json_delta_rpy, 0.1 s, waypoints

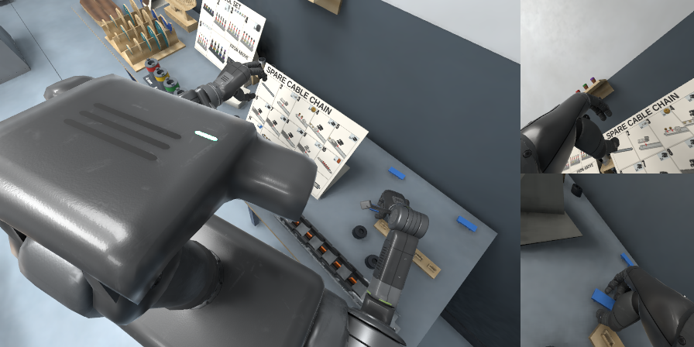R 442 -289 15, 0 0 -100, 100 10 0, 20, tips 15 22 124, 15 71 125, 6 43 75, -10 40 66, -22 39 60. L 469 200 330, 68 -19 -71, -68 18 -71, 41, tips 15 -19 124, 24 -75 125, 6 -74 125, -10 -40 66, -22 -39 59. Base. Camera 14 -88 817, 39 26 -88, 49 -87 -3

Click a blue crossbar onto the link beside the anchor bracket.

{"right": {"rotation": {"roll": 0.1, "pitch": -0.1, "yaw": 0.3}, "grip": 0.11, "thumb": {"thumb_x": 0.1, "thumb_y": 5.8, "thumb_z": 0.0}, "index": {"index_x": 0.2, "index_y": -6.9, "index_z": 0.1}, "middle": {"middle_x": -0.2, "middle_y": 0.1, "middle_z": -0.9}, "ring": {"ring_x": -0.1, "ring_y": -1.1, "ring_z": -1.1}, "little": {"little_x": 0.6, "little_y": 0.1, "little_z": -0.5}}, "left": {"position": {"x": 0.2, "y": -0.1, "z": 0.0}, "grip": 0.43, "thumb": {"thumb_x": 0.2, "thumb_y": 0.5, "thumb_z": -0.1}, "index": {"index_x": 0.8, "index_y": -0.3, "index_z": 0.9}, "middle": {"middle_x": -0.2, "middle_y": -0.8, "middle_z": 0.0}, "ring": {"ring_x": -0.2, "ring_y": 0.0, "ring_z": -0.9}, "little": {"little_x": 0.1, "little_y": -0.1, "little_z": 0.1}}, "base": {"forward": -0.2, "left": 0.4, "turn_left": 0.0}}
